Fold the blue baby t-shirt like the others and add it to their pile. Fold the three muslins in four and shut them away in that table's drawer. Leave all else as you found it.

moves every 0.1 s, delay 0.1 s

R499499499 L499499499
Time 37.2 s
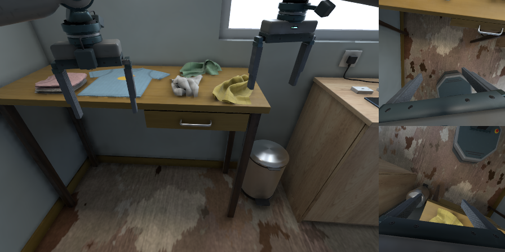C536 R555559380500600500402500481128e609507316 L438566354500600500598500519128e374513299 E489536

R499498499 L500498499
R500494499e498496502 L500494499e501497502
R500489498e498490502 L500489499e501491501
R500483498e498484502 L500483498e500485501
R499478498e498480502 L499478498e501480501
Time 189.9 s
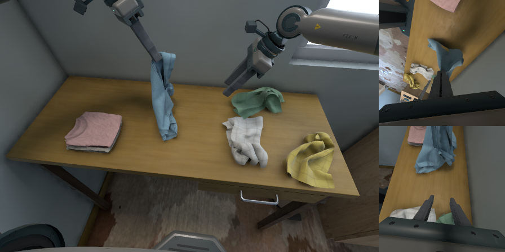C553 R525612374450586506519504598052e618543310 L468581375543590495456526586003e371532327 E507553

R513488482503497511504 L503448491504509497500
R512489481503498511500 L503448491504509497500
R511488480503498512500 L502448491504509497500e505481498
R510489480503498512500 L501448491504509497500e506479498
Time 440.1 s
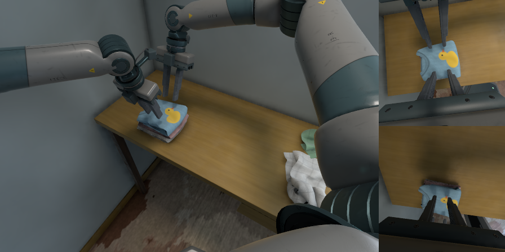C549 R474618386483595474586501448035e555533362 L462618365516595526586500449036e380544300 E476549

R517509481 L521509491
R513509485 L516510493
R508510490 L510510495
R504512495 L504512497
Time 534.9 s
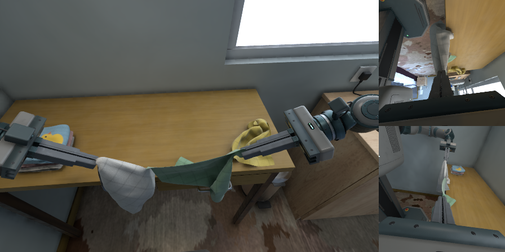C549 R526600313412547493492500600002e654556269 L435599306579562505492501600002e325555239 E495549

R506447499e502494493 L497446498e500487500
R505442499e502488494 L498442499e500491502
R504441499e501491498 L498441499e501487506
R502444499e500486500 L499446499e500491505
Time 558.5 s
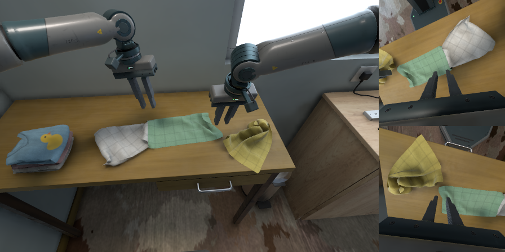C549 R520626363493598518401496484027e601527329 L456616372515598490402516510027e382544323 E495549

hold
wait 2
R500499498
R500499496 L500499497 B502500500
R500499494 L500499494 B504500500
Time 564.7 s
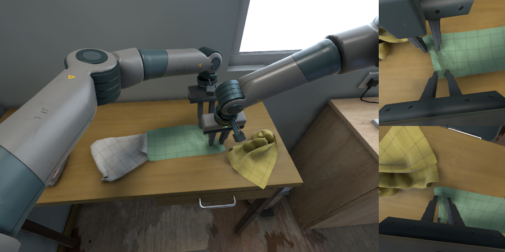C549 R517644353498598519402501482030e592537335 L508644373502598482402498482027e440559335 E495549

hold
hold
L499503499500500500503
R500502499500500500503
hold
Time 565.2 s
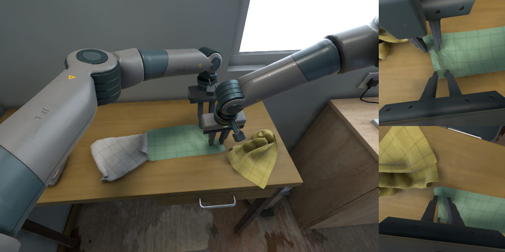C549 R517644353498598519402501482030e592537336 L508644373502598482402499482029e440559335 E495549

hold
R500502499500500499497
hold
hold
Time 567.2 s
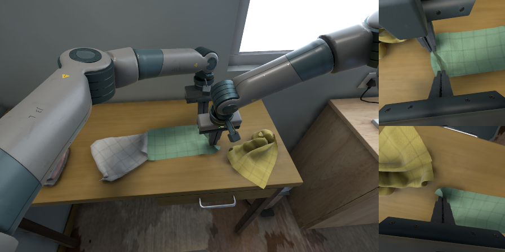C549 R513644352498598519401501483002e589537337 L505644373502598482402499482003e436559335 E495549

hold
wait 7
R498497499500500499500 L497500498
R497492498 L496496498500500500500
R494485498500500498500 L494490498500500498500
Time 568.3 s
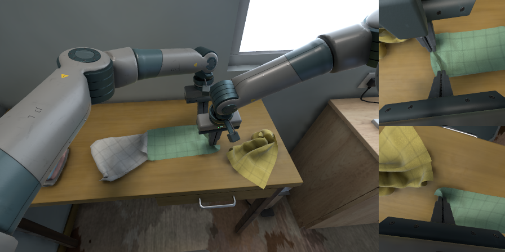C549 R513644352498598519401501483002e589537337 L505643372502598482402499482003e436559335 E495549

R492479497501500497500 L493484498
R490476497501500496500 L492480498501499497500
R489476496500500496500 L492479496501499496500
R487477497500500496500 L490480497500499495500
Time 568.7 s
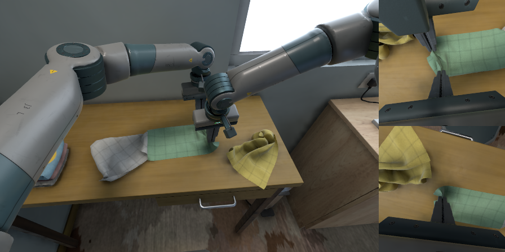C549 R511637351502598519402505483002e586533337 L503639372505598482402501482003e432556335 E495549

R485478497500500495500e473482504 L488481497500500494500
R482479496501501494500 L485482497500500494500
R480480495501501493500 L484483496500499493500
R478482495501501493500 L483485495500499493500
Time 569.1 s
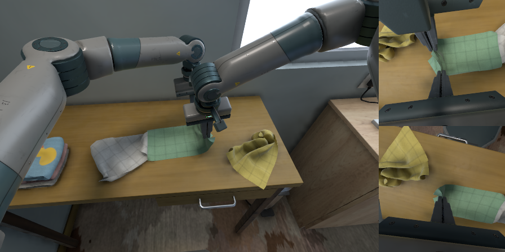C549 R506630351507598520402511483002e578527338 L499633371511598483402508482003e423553335 E495549

R477484495501501493500 L481487496501499493500
R476487495500501493500 L481490496501500493500
R476490495500500492500 L481492496500499492500
R476492495500500492500 L481494496500499493500
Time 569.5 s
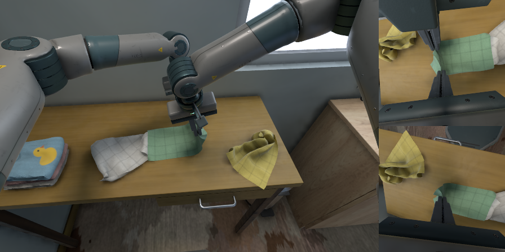C549 R498625349516597520403519485002e565522339 L493629370520597484403516481003e411552333 E495549

R476494495501500493500 L481496496500499493500
R479496496501501494500 L485497497500500494500
R484497496 L488498497500500495500
R490498498501500498500 L493498498
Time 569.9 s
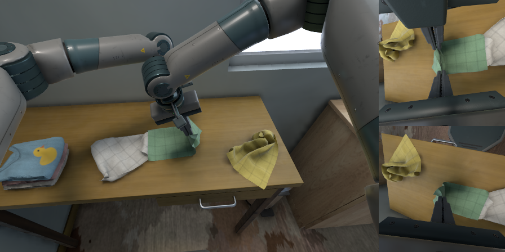C549 R491623348524595520405527485002e551521340 L487628369527595484405524480003e401554331 E495549

R496499498500500499500
R500499499
Re498499499
Le503498501
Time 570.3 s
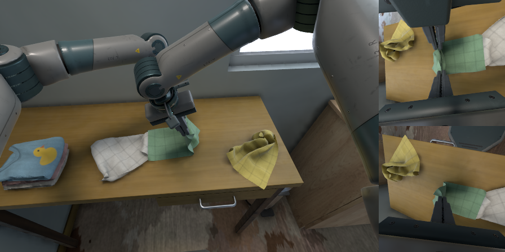C549 R489623348525595520405529485002e547521340 L485627369529594484405526480003e398554330 E495549

hold
hold
hold
hold
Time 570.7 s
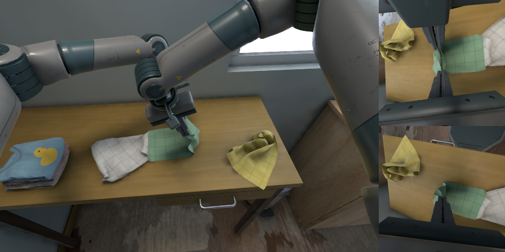C549 R489624348525595520405529485002e546520340 L485628369529594484405526480003e398554330 E495549

L501499499
R502500499 L502499499
hold
hold
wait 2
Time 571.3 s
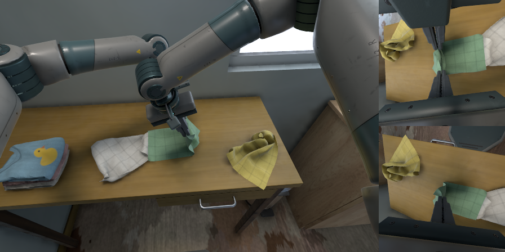C549 R489624348525595520405529485002e547520340 L486628369529594484405526480003e398554330 E495549

R497499499501500498500 L498500498500500498500
R492500498501500496500 L495500498501500496500
R487502497501501493500 L490502497501499494500
R483504496501501491500 L486503497501499492500
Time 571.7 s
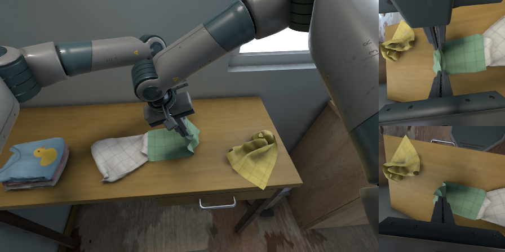C549 R487624348528594521406531485002e544520340 L485628369531594485406528480003e396555329 E495549

R480506495501501490500 L484505497500499490500
R480508495501501489500 L484505497501499489500
R480509495501501489500 L485506496501499489500
R481510495501501489500 L485507496501499489500
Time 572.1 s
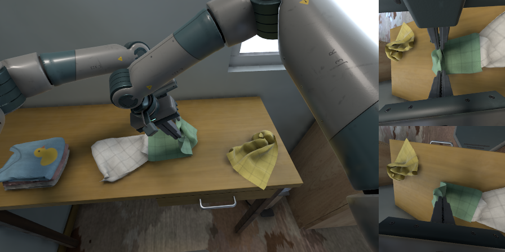C549 R481627347539589521410542487002e530523339 L480630368542590486410539479003e387559325 E495549

R481510496502501489500 L485507496500499489500
R482512496502501489500 L485508497500499489500
R482515496502501489500e460532491 L485510497501499489500
R483517496501501489500e465540492 L486512497501499489500
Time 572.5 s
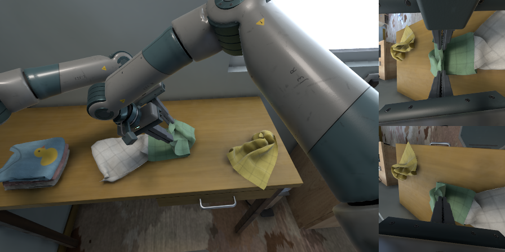C549 R475631346551583522417554489002e514529336 L474633368553583487416550478003e378566320 E495549

R484520496501500490500 L486515496501499489500
R485520496501500491500 L487516497501499489500
R488519496501500492500 L488515497501499491500
R491516496501500494500 L491513497501499493500
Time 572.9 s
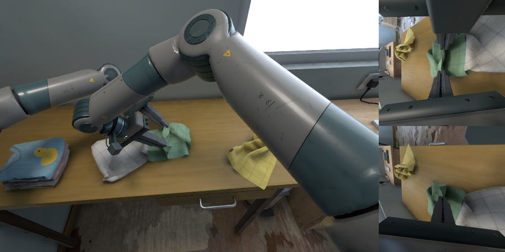C549 R469638345561576522424564490002e502541332 L469638367564576488424561478003e370574313 E495549

R495510497 L495508498500499496500
R499505498501500499500
hold
R501500499
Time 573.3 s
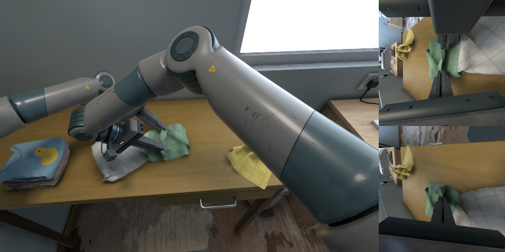C549 R467641344565573522427568491002e496547329 L468641366568573489427565478003e368579310 E495549

hold
hold
hold
R500498499500500500506 L500499499500500500506
R499497498500500500514 L499498499500500500513
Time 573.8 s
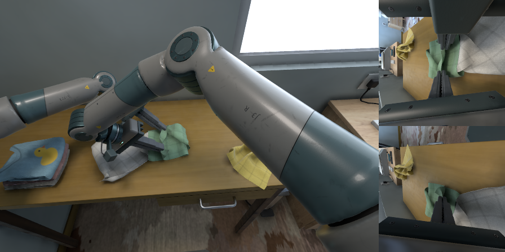C549 R467641344565573522427567491003e496547329 L467641366568573489427564478003e368579310 E495549

R498497499 L498497499
R497496499500500500508 L497496499500500500509
R497496499 L498495499
R496494498e498504499 L497494499
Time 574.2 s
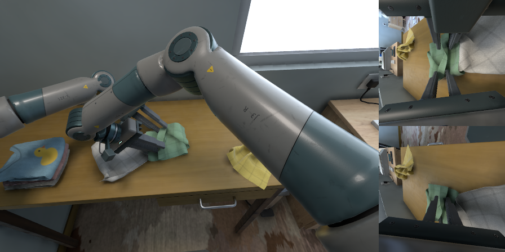C549 R466640344565573522427568491024e496547329 L466641366568573489427565477025e367579309 E495549

R490487498e499511500 L491488498
R484479497500500501496e501514501 L484482498500500501497
R486475496499499507500e513504508 L484476499500500505500
R493476496499499513496e528490515 L488474500500501509500
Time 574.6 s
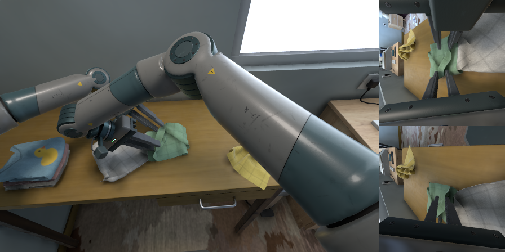C549 R462636344564574522426567491020e495550329 L463637366567573489427564477022e365577308 E495549

R503478496499498519500 L494474500499501513500
R509481496498498521496 L498475501499502515500
R514484494498498522500 L499479501499502517500
R518488493498499521500 L499482500499502517500
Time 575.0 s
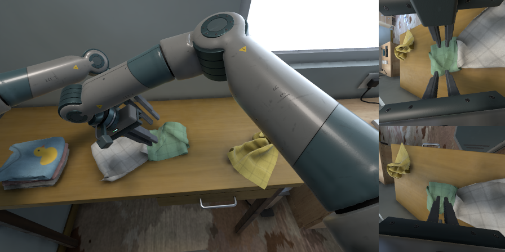C549 R462628343546586522414550488012e508543335 L460628367556582487418553478022e365567311 E495549

R522492493498499519500 L499487500499501516500
R523494495498499516500 L499491500499501513500
R517496496498499510500 L500495500
R510498497499500505503 L501497499500501504500
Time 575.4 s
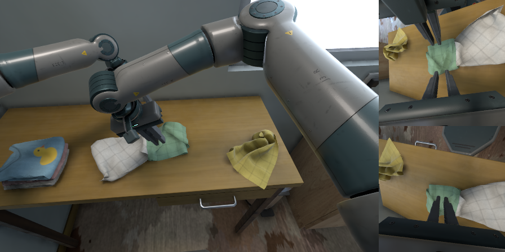C549 R468626341526594521406529485012e529539342 L459624367541590486410537479022e371558316 E495549

R503499498
R501499499500500500495
hold
hold
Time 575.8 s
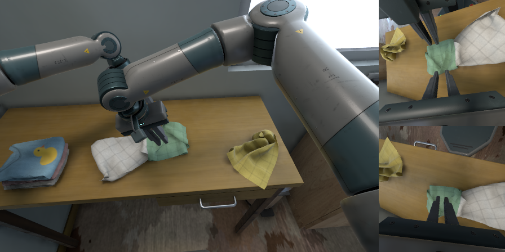C549 R470626340524595521405527485010e534539343 L459623367539591485409536479022e373556317 E495549

hold
hold
hold
R504498498500500501500 L503498499501503501500
R508495496500500503500 L505497500502506501500
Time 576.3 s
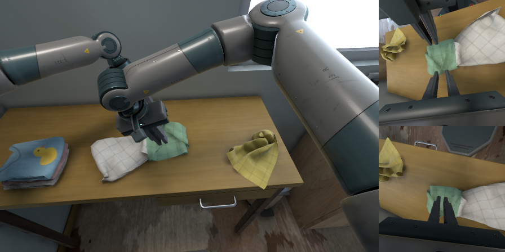C549 R470626340524595521405527485010e534539343 L459623367539591485409536480022e372556317 E495549

R513493495500500504500 L509496500504510502500
R516491494500499506503 L512495500505513503500
R520489493501499507500 L514495499506516503500e518492511
R523488492501499508503 L516495499507518504503
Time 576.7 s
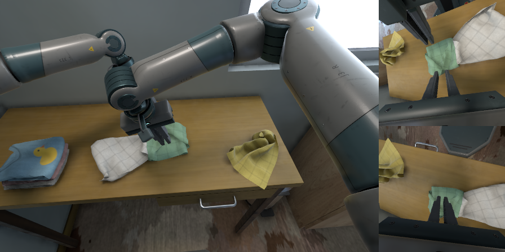C549 R473624339520596521404523485011e540537343 L461622367536592485407534490022e376555319 E495549

R526487492501499508500 L517496499507520504500
R527488492500499509500 L517497499508522504500
R527489492500499509500 L517497499508522504500
R527490493500499509504 L517497499509522504500
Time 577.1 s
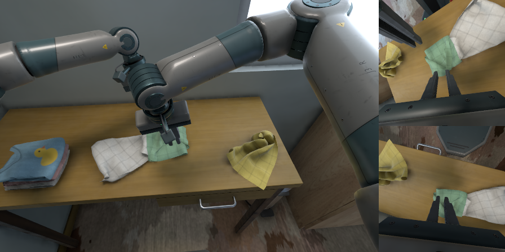C549 R481621337510597522402514484014e554536344 L466622367528595485406530514025e382553323 E495549

R528491493500499509500 L517497499508522504500
R528492494500499509500 L516498499508522504504
R528494494500499509500 L516498499508522504500
R528496495501499509503 L515499498508522504500
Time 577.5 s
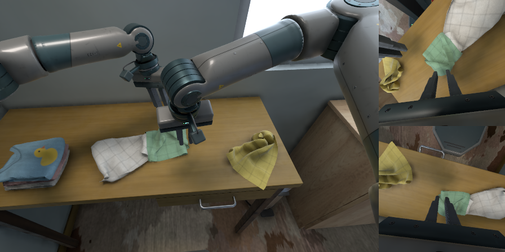C549 R490618335499597523402503482018e571536342 L472622367520597488412523541029e389551326 E495549

R528497496501499508500 L514500498507523504500
R527498496501499508500 L514501498505523503500
R527499497501499508500 L514503499504523503500
R527500497501500509503 L514506499504523503500
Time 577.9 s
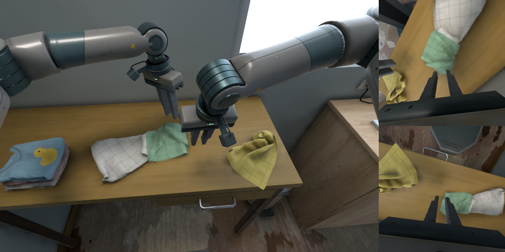C549 R500617334488596524402493481021e589539337 L477622367513599492426515565029e395550329 E495549

R528500497501500509500 L514508498504524503500
R528500497501499509500 L514509497504524503503
R529501498502499509500 L513511498504524502500
R528501498502499509504 L512512498504523502500
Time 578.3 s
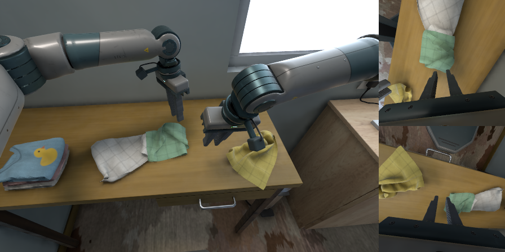C549 R509617333478594525404483480024e607543328 L482625367507600493447510584032e402551331 E495549

R528502499502499508500e550511461 L512514498504523502500
R526503499501499508500 L511514497504522503500
R524503500501499507500 L510514497503520502500
R521503500501499507500 L508512497503517502500
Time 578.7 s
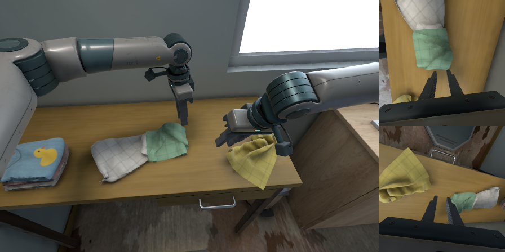C549 R519618333468591526406473478028e624548315 L486629367503600496471504596032e407553333 E495549

R517503500501500505500 L506510498502514501500
R513503500501500504500 L504508498502511501500
R507501500 L502505499501507501500
R503500499
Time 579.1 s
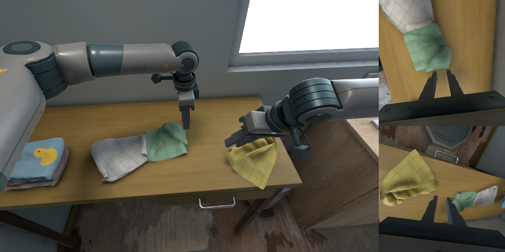C549 R525619334461588527408467478028e634551304 L488633366501600499489501599032e410554333 E495549

hold
L499499499
R499499499500500500500
hold
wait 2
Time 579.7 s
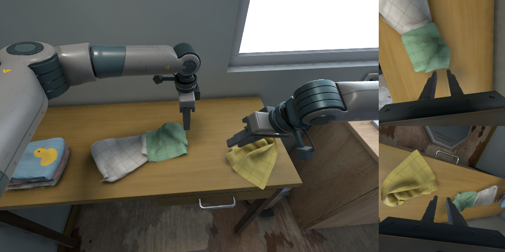C549 R526619334461588527409466477028e636551302 L489634366500600499492501600032e411555334 E495549

R498499499 L498498499
hold
hold
L499499498
hold
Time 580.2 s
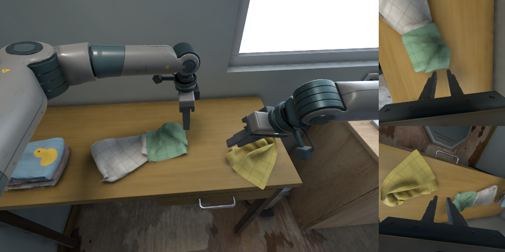C549 R526619334461588527409466478028e636551303 L489634366500600499492501600032e411554334 E495549

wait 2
L499504499
L499510500
L499515500
L499518500
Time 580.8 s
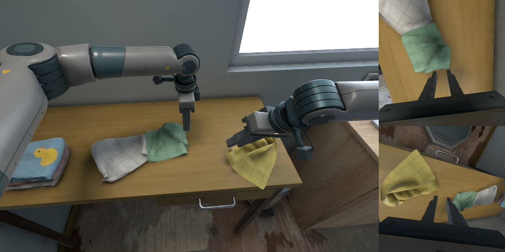C549 R526619334461588527409466477028e636551303 L488635366500600499492501600032e411555334 E495549

L499520500
L499520500
R499499498 L499518500
L499515500
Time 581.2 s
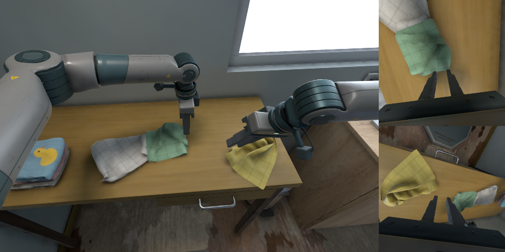C549 R526619334461588527409466477028e636551303 L488642367500600499492501600032e412559333 E495549

L499510500
hold
hold
hold
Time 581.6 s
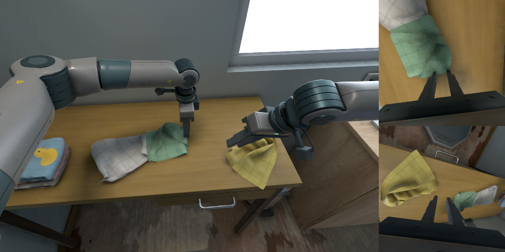C549 R526619334461588527409466477028e636551303 L488646367500600499492501600032e412562334 E495549

hold
hold
L499502499500500499494
L499502498
L499502497500500500497
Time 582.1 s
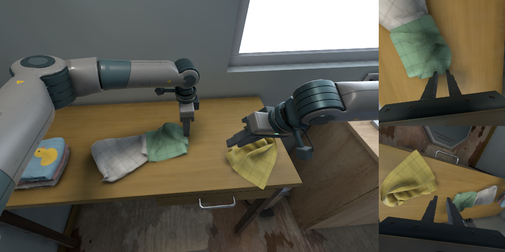C549 R526620334461588527409466477028e636552303 L488646367500600499492501600026e412562334 E495549

L499502496500500500500
L499502495500500500495
L499502495
L499502495500500500497
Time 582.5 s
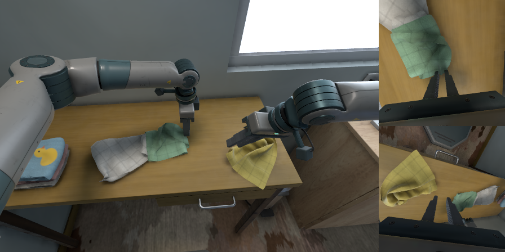C549 R526619334461588527409466477028e636551303 L489646366500600500492500600018e412562334 E495549

L499502495
L499501495500500500495
L499501495
L499502495500500499494
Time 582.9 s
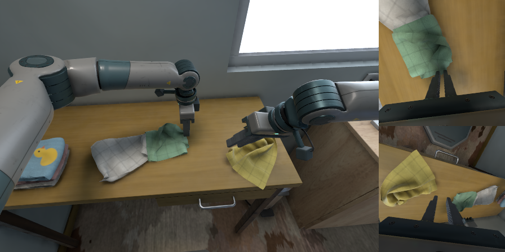C549 R526619334461588527409466477028e636551303 L489646365500600500492500600012e412562333 E495549

L499501495500500499494
L499501494
L499501494499500500500
hold
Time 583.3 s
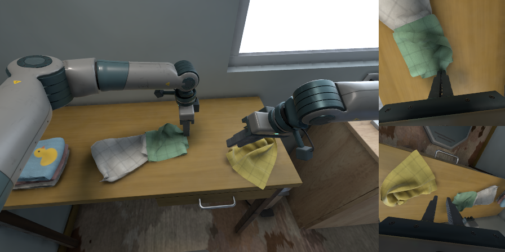C549 R526619334461588527409466477028e636551303 L489646364500600500492500600003e411562333 E495549

hold
hold
L498496497501497498500e497497500
L497489495501493497500
L496481493502488495495
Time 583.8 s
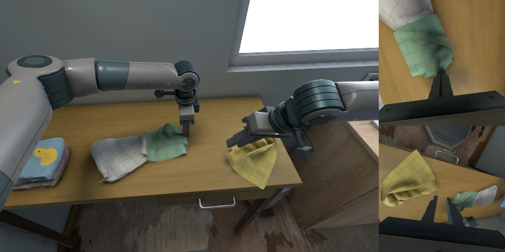C549 R526619334461588527409466477028e636551303 L489646364500600500492500600003e410561333 E495549

L495476491503484494500
L494477490503482493500
L493480490503481493500
L493483490503481493500
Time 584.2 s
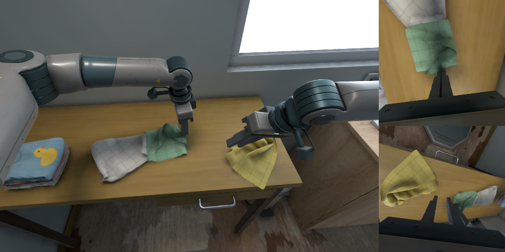C549 R526619334460588527409466477028e636551303 L487639361506600503475498597002e403558332 E495549

L492485490503481493500
L492487490503481493500
L492488490502481493500
L492490490502481493500
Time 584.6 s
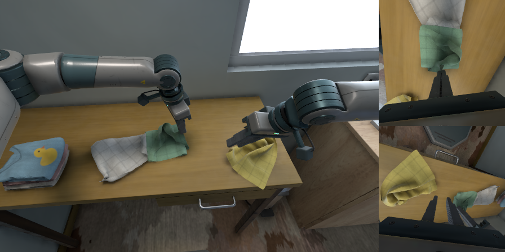C549 R526619334460588527409466477028e636551303 L485634358513599509454498589002e395556329 E495549

L492492490502481493500
L492495492502484494500
L493497493502487495500
L496498495501492497500
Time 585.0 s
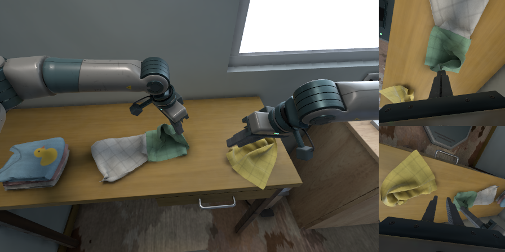C549 R526619334460588527409466477028e636551303 L482631355518597516435500576002e387557326 E495549

hold
hold
hold
hold
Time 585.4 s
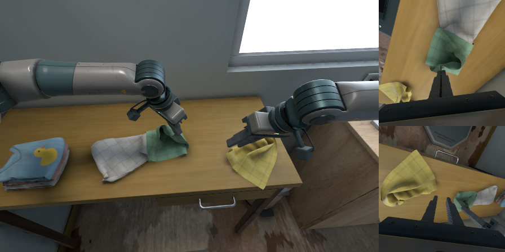C549 R526619334461588527409466477028e636551303 L482631354520596518430501572002e385558325 E495549

L497500497501497499500
R499499499 L496500494502494498500e493499497
L493500491503489496500e488502494
L492500489504486495500
L490501487505484495500
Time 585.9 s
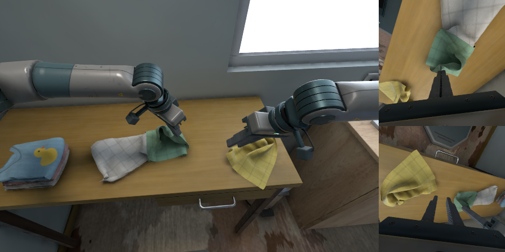C549 R526619334461588527409466477028e636551303 L481631353520596521426501567002e384558324 E495549

L490502486505483494500
L489503486505482494500
L489503487505482494500
L489504487505482494500
